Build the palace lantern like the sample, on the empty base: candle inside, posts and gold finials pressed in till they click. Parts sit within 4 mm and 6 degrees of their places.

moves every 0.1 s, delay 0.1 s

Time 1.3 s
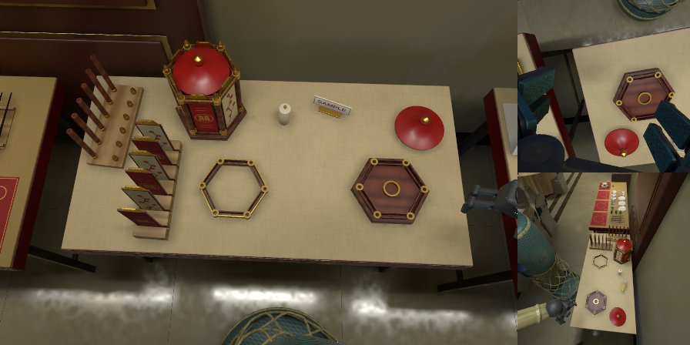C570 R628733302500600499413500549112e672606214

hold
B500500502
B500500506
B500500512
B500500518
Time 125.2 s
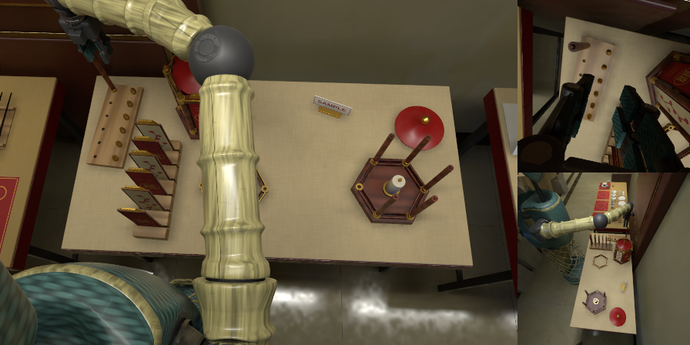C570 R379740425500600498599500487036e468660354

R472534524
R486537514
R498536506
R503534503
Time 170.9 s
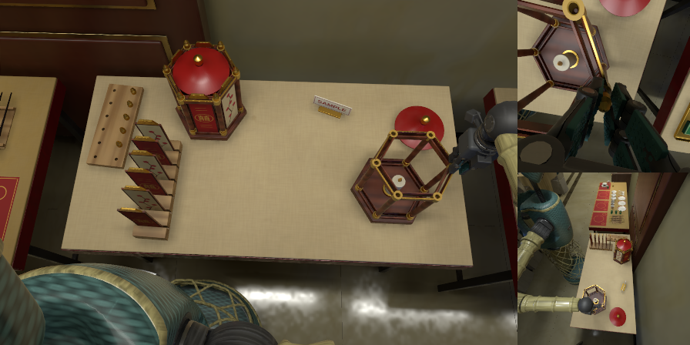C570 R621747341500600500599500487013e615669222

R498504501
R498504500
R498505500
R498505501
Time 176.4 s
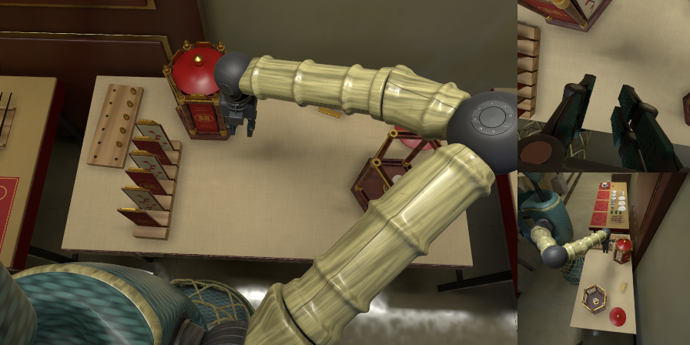C570 R473738366501600500599499487032e569631314

R437500512
R435500512
R435500511500500501500
R436500511e449504532
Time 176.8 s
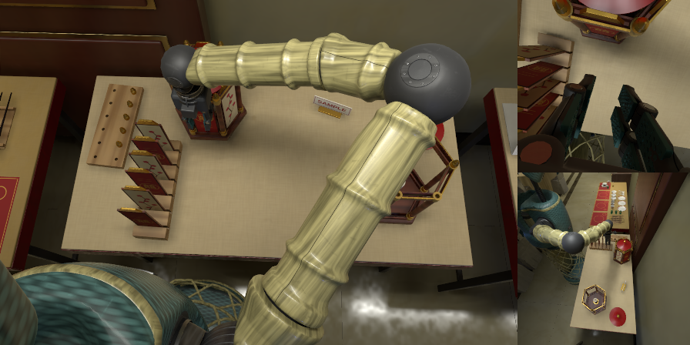C570 R446738371501600499599499487032e546629331

R438500512e449507529
R437500512
R436501511
R436503511
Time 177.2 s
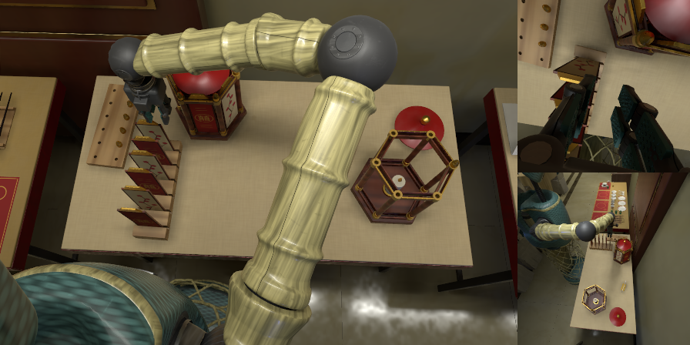C570 R419739375501600499599499487032e523631342

R438511511501500501500
R441521511
R448533510
R457543509
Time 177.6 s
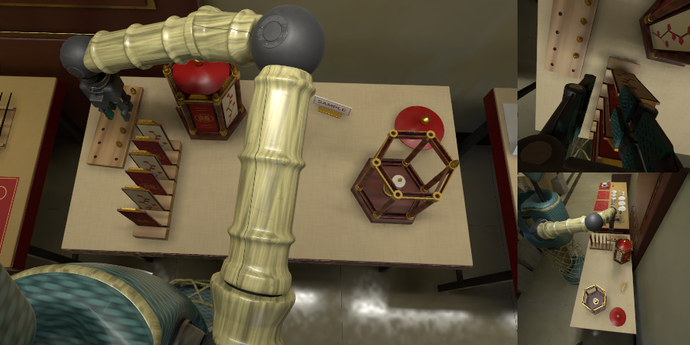C570 R396745379501600499599499487032e499639350

R466551507
R474557505
R482562504
R488563504
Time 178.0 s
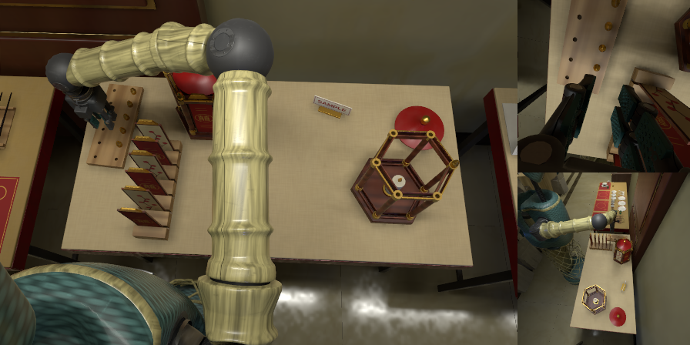C570 R381771381501600499599499487032e483656355

R494561503
R497558501
R500551501
R501540501
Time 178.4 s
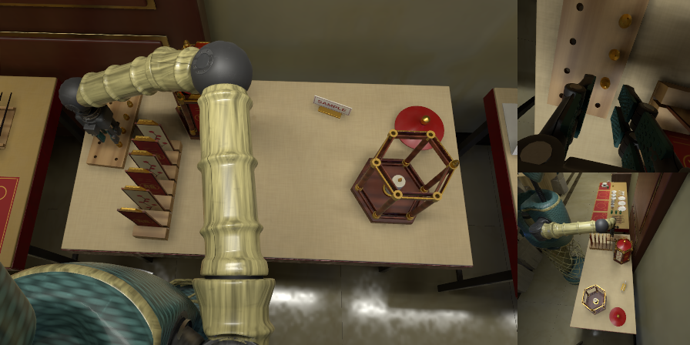C570 R379795382500600499599500487032e476672356

R502530501
R502521500
R501511501
hold
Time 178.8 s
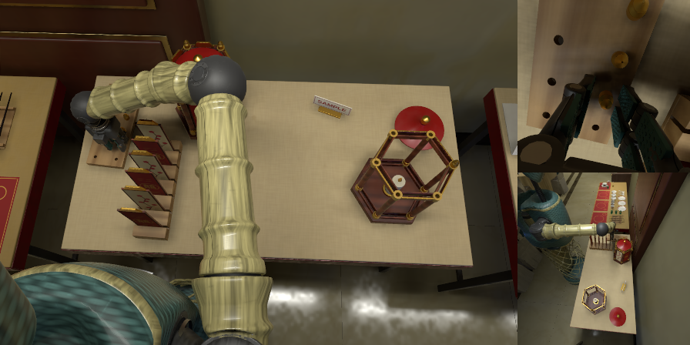C570 R379805382500600500599500487032e475679356

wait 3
R500501500
R501501500
R502502500
hold
